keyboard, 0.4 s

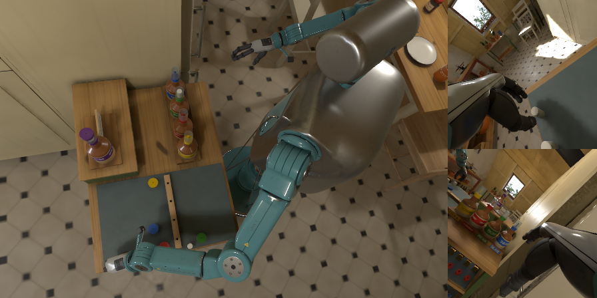R 241 982 720, -47 88 -11, -86 -48 -19, 96, tips 15 -12 123, 21 106 124, 4 106 125. L -201 1110 -81, 0 100 0, 94 0 35, 43, tips 15 -18 124, 24 -76 126, 6 -76 126. Base. Camera 1194, 14 94 30, 99 -15 0

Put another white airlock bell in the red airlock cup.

L> a1 f6 s1 x3 thumb 0 -3 0 index 0 3 0 middle 0 3 0
